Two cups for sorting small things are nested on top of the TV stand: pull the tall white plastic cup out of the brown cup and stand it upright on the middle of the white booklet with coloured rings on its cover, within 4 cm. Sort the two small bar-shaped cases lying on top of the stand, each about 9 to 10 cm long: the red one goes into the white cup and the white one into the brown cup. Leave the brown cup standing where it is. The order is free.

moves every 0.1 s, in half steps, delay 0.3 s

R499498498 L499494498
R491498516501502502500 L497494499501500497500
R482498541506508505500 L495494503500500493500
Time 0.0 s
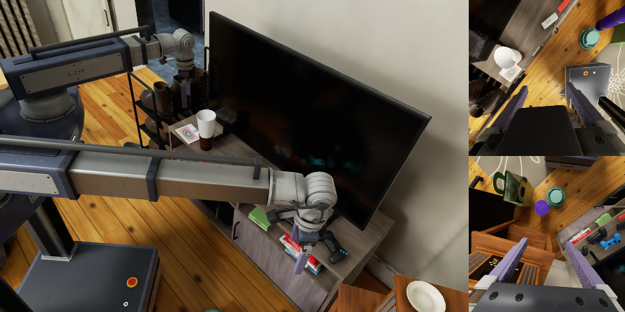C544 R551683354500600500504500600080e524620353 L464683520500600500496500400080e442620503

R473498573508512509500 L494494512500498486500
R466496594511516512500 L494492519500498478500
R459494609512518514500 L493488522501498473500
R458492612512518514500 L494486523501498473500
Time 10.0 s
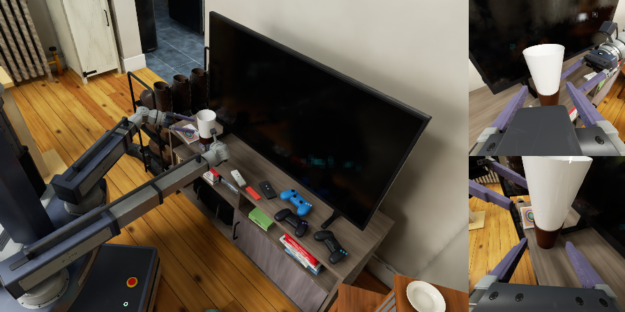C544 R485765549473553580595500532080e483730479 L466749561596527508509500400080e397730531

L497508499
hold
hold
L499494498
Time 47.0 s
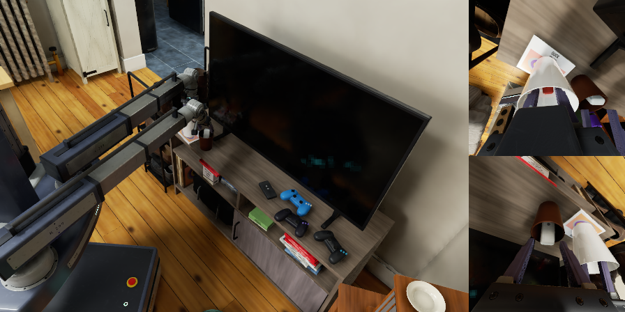C544 R481756564517586548406500534054e456699511 L455762584495595470598500482032e445699580

R497438499e509454513 L499430498e513454515
R499444498e511454516 L499438498e511454509
R499458498e513460522 L499452498e509460506
hold
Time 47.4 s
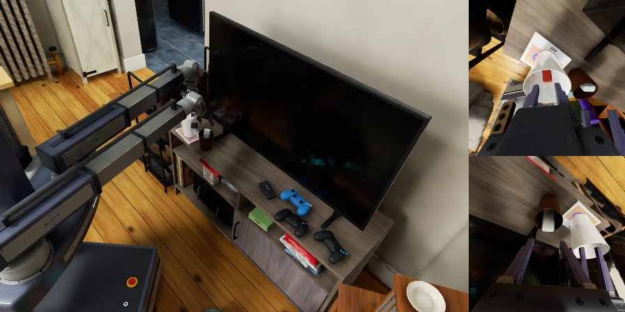C544 R481745564518585549406500534054e455689510 L455751584495595468598500482032e445689581

hold
hold
hold
hold
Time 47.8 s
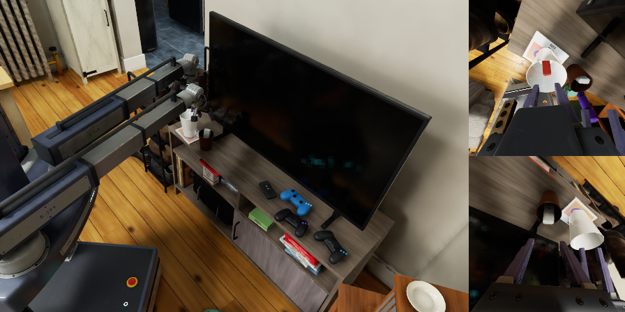C544 R481737564517586547406500534054e456682511 L455743584494595470598500482032e445682580

R497492495500500500526 L486486480497500499540
R494492492 L472484456494500499540
R490490485 L457484428494500499540
R488490479 L450486411499500498540
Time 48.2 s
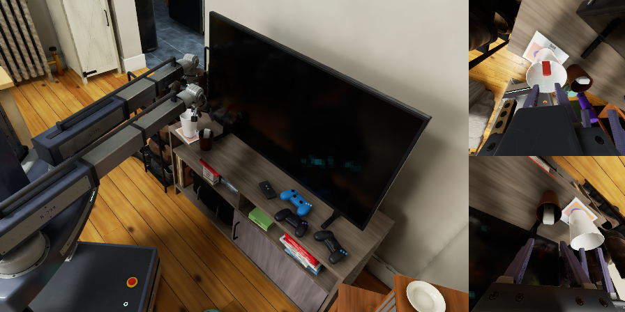C544 R481737564517586547406500534054e456682511 L456743584494595470598500482032e445682580

R487492478 L449490406502500499540
R487492482 L453492415504500499537
R491494487 L463494436504500502500
R494492492 L474492459
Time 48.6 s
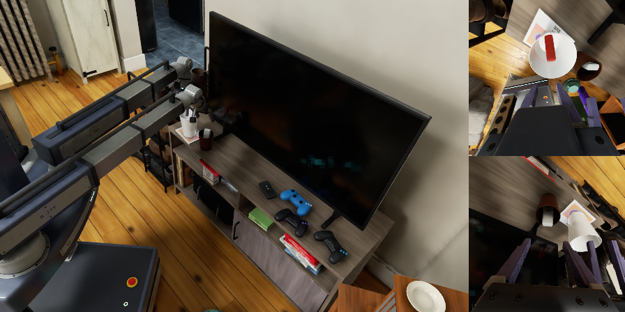C544 R479737562517586548406500534072e454682509 L448742572495594467598499482043e438682569

L486492480
hold
hold
hold
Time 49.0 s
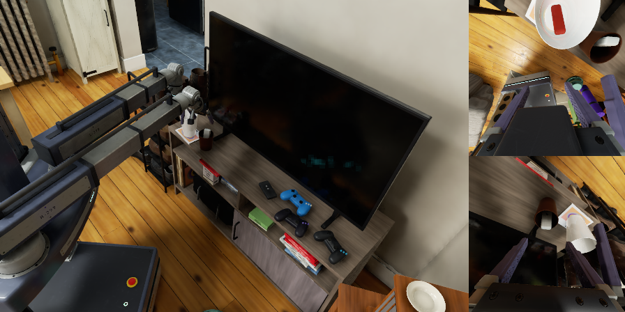C544 R478737559517586548406500534080e453682506 L441743558495595469598500482079e430682554

hold
L499492498502500499500
hold
hold
hold
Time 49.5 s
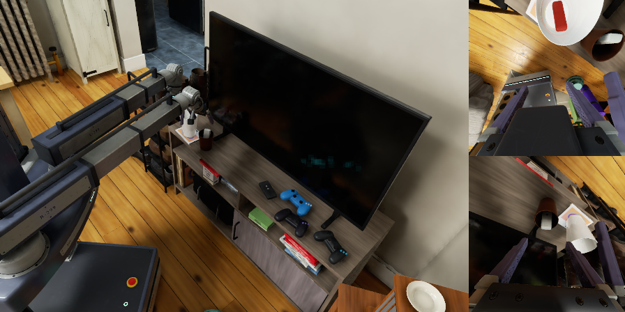C544 R478737559517586548406500534080e453682506 L440743557494595469598500482080e430682553

hold
hold
hold
hold
